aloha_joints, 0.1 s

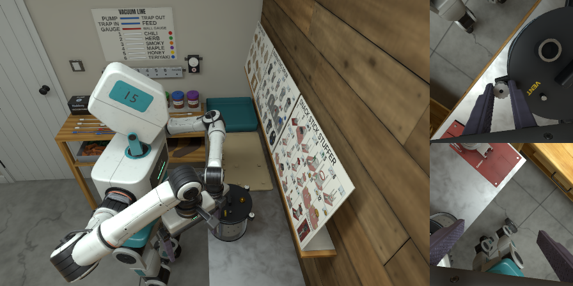R joints 162 50 -126 88 -49 115 -101, 359 -338 1294, 0 0 -100, -72 -70 0, 128. L joints 110 -4 -94 82 -70 87 54, 384 -99 1055, 0 0 -100, 52 85 0, 25. Torso joints 395. Base. Camera 481 -702 1997, -11 75 -66, 99 15 -1
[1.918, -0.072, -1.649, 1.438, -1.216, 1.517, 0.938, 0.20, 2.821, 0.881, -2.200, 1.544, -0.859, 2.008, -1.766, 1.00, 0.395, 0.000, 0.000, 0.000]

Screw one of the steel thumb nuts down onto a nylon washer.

[1.876, -0.069, -1.603, 1.438, -1.263, 1.557, 0.454, 0.15, 2.821, 0.881, -2.200, 1.544, -0.859, 2.008, -1.765, 1.00, 0.395, 0.000, 0.000, 0.000]
